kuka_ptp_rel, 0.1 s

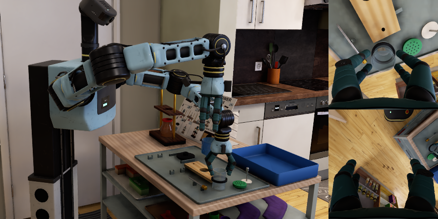R joints 122 40 -108 80 113 -98 -53, 524 -232 1213, 0 0 -100, 0 100 0, 112, tips 19 -66 131, 19 66 131, -19 66 131, -19 -66 131. L joints 82 30 -105 75 -92 70 62, 540 166 902, 0 0 -100, 96 27 0, 53, tips 18 35 131, 19 -35 131, -19 -34 131, -19 34 131. Torso joints 782. Base. Camera 613 -1347 1509, -20 95 -23, 98 21 3

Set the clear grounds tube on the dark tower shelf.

R: PTP_REL {A1 -0.02, A2 -0.04, A3 0.00, A4 -0.06, A5 0.00, A6 0.00, A7 -0.02}
L: PTP_REL {A1 -0.01, A2 -0.02, A3 0.01, A4 -0.05, A5 0.01, A6 0.00, A7 -0.03}
